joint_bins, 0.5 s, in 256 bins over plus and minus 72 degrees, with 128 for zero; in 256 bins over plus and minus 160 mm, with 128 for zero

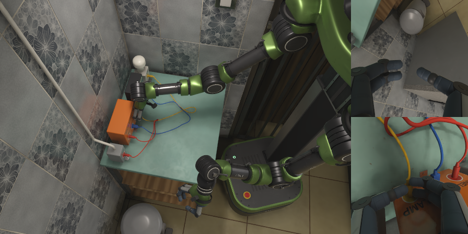R joints 6 40 50 -19 -92 -67, 721 -285 821, 25 28 -92, 41 83 37, 3, tips 0 -11 127, 12 8 132, -12 11 131. L joints -9 11 113 -42 -107 -68, 600 224 952, 57 0 -82, -28 94 -20, 24, tips 0 21 130, 12 -20 130, -12 -20 130. Torso joints 609. Base. Camera 655 447 2156, -8 -46 -89, -98 22 -2

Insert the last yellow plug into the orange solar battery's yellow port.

128 128 128 128 128 128 51 128 115 133 128 144 131 128 140 131 128 128 128 128 128 128 50 128 128 128 128 128 128 128 128 128 128 128 128 128
